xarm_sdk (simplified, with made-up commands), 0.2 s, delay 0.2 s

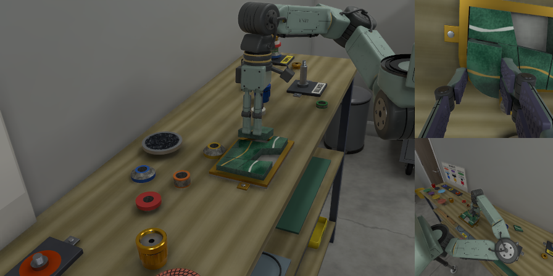R 542 77 61, -2 11 -99, -23 97 11, 41. Base. Camera 114 868 526, 51 -71 -49, -83 -56 -6
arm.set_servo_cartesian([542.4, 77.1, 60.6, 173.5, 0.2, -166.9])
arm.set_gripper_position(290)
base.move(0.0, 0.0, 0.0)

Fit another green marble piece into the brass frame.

arm.set_servo_cartesian([542.3, 77.1, 42.6, 173.4, 0.2, -166.9])
arm.set_gripper_position(249)
base.move(-0.1, -0.2, 0.0)
